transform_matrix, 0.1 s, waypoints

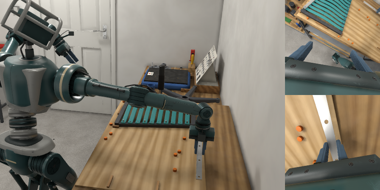R 198 -795 869, -1 0 -100, 22 -98 0, 23. L 323 -37 1160, 26 -54 -80, -86 -51 7, 110. Base. Camera -1011 -1003 1641, 85 36 -38, 40 -92 3
right matrix: 0.975 0.222 -0.007 0.198 0.222 -0.975 -0.004 -0.795 -0.008 0.003 -1.000 0.869; gripper: 0.023
left matrix: 0.440 -0.860 0.258 0.323 -0.670 -0.506 -0.544 -0.037 0.598 0.067 -0.799 1.160; gripper: 0.110
base: 0.000 0.000 0.000

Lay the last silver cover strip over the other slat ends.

right matrix: 0.999 -0.036 -0.002 0.244 -0.036 -0.999 -0.002 -0.734 -0.002 0.002 -1.000 0.880; gripper: 0.000
left matrix: 0.440 -0.860 0.258 0.323 -0.670 -0.506 -0.544 -0.036 0.598 0.067 -0.799 1.160
base: 0.000 0.000 0.001
